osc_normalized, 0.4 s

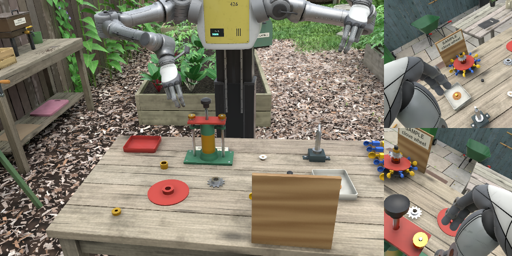R 607 -97 261, -5 22 -97, 98 21 0, 41, tips 14 23 134, 26 80 135, 6 80 135, -11 44 71. L 422 488 427, -2 -24 -97, -100 5 1, 75, tips 11 -7 134, 26 -99 135, 6 -97 135, -11 -44 71. Base. Camera 1781 307 754, -86 -27 -44, -26 96 -7

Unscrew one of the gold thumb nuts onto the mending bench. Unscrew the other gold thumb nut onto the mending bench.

[0.009, -0.036, -0.042, 0.022, 0.008, 0.022, 0.77, 0.016, 0.122, -0.032, -0.006, -0.074, -0.012, 0.000, -0.071, -0.014, 0.000, -0.003, -0.012, 0.220, -0.478, -0.222, 0.000, 0.000, 0.000, 0.15, 0.007, -0.074, 0.000, 0.000, 0.084, 0.001, 0.000, 0.084, 0.000, 0.000, 0.000, 0.000, 0.000, 0.000, 0.000]
